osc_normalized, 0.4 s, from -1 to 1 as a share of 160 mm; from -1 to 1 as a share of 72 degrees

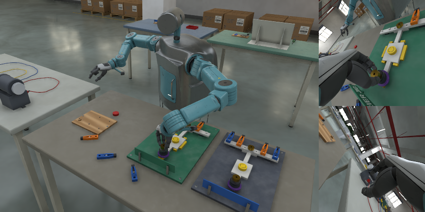R 536 -292 105, 70 -8 -71, 68 37 63, 29, tips 15 17 124, 15 77 125, 6 44 74. L 431 475 77, 1 -1 -100, 7 100 -1, 19, tips 17 -30 124, 24 -63 125, 6 -64 125. Base. Camera 834 1166 748, -41 -76 -51, -88 47 2

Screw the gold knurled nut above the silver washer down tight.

[0.000, 0.000, 0.000, 0.000, 0.000, 0.000, 0.40, 0.000, 0.000, 0.000, 0.000, 0.000, 0.000, 0.000, 0.000, 0.000, -0.003, 0.011, 0.007, 0.001, -0.002, -0.007, 0.91, -0.006, 0.017, 0.006, 0.000, 0.000, 0.000, 0.007, -0.012, 0.004, 0.000, 0.000, 0.000]
